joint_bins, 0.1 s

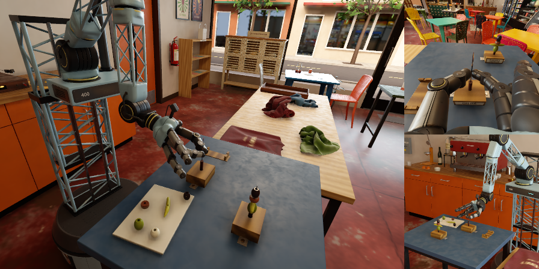R joints 2 44 -6 132 -18 -69 96, 769 -15 108, 93 16 -32, 17 -99 0, 0, tips 0 -12 176, 30 105 172, 0 9 178, -30 102 173. Torso joints 605. Camera 1098 -504 472, -49 74 -46, 82 57 6

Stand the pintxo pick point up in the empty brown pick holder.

128 129 128 128 128 128 128 0 128 128 128 128 128 128 128 128 128 128 128 128 128
